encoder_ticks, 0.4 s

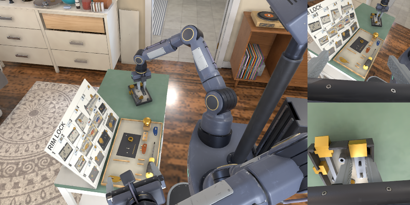R joints 49 44 25 78 -42 57 -130, 475 -498 43, 0 -1 -100, -86 -51 1, 24. L joints 15 -5 -17 100 40 88 81, 370 275 392, 32 -80 -50, -90 -43 11, 110. Torso joints 564. Base. Camera 290 564 948, 7 -72 -69, -99 -12 3
2601,2544,2333,2931,1565,2702,573,24,2222,1990,1856,3180,2506,3054,2971,110,564,0,0,2048

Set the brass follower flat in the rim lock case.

2433,2461,2291,3102,1520,2670,871,64,2222,1991,1856,3181,2506,3054,2970,110,565,0,0,2048
